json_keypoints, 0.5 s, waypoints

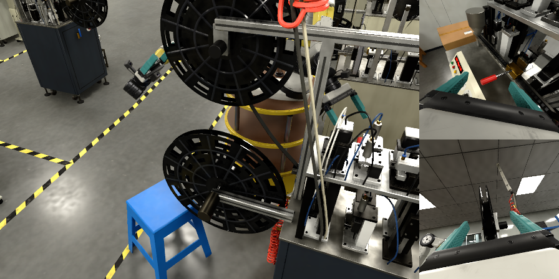R 732 -275 1347, 7 68 73, 99 -11 1, 110. L 569 426 1098, 35 66 -67, 77 -61 -20, 110. Camera 1713 333 1810, -73 -32 -61, -39 92 -3
{"right": {"points": [723.0, -356.1, 1258.9, 667.1, -267.8, 1346.5, 796.2, -282.4, 1347.3]}, "left": {"points": [527.1, 347.2, 1178.3, 619.0, 386.7, 1085.6, 519.2, 465.6, 1110.9]}}

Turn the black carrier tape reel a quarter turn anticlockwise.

{"right": {"points": [717.4, -382.5, 1210.2, 669.0, -296.4, 1304.5, 796.2, -323.2, 1304.5]}, "left": {"points": [527.1, 347.9, 1178.3, 619.4, 387.2, 1085.9, 519.2, 465.9, 1110.3]}}
